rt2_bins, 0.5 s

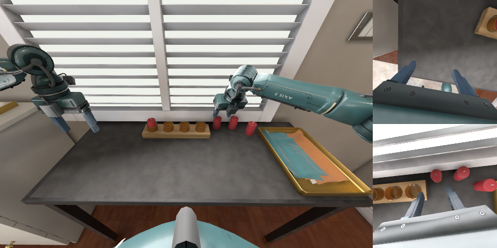R 579 -159 125, 44 5 -90, 11 -99 0, 54. L 436 357 165, 1 -1 -100, -1 -100 1, 90. Base. Head 0 38. Camera 116 0 434, 79 0 -62, 0 -100 0

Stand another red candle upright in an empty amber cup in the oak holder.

0 126 64 128 127 128 110 130 128 128 128 128 128 128 45 128 128 128 128 128
